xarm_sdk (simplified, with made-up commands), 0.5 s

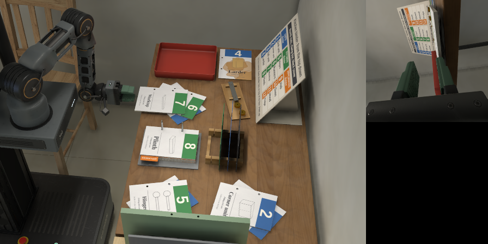R 385 264 37, 100 1 0, 0 0 -100, 32. Base. Camera 769 -1220 1464, -8 68 -73, 99 11 0
arm.set_servo_cartesian([385.0, 264.5, 36.5, -90.0, 0.1, -89.4])
arm.set_gripper_position(292)
base.move(0.0, 0.0, 0.0)

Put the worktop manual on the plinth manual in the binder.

arm.set_servo_cartesian([412.1, 265.7, 14.3, -90.1, 0.1, -89.4])
base.move(-0.1, 0.0, 0.0)
